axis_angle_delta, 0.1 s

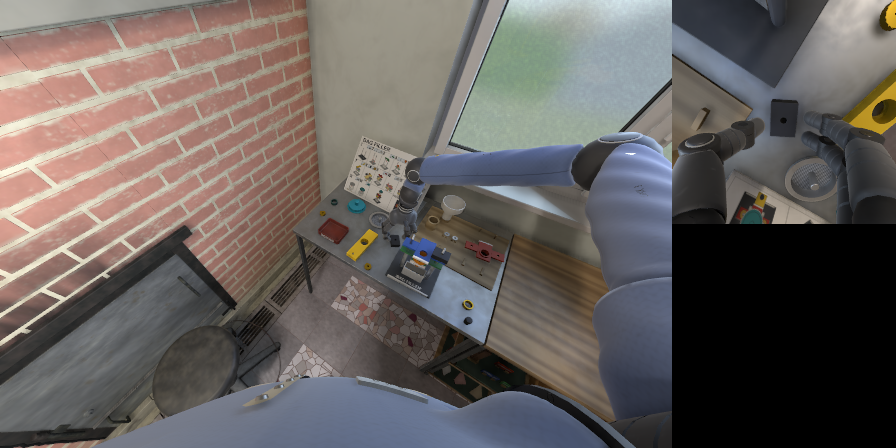R 777 -253 831, 0 0 -100, 3 100 0, 49, tips 0 -37 177, 15 35 179, -15 35 178. Base. Head 2 50. Camera 135 -4 1677, 64 3 -77, 4 -100 0

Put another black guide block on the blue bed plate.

position: -0.1 0.0 -0.4; thumb: 0.0 0.0 0.0; index: 0.0 0.0 0.0; middle: 0.0 0.0 0.0
base: 0.0 0.0 0.0
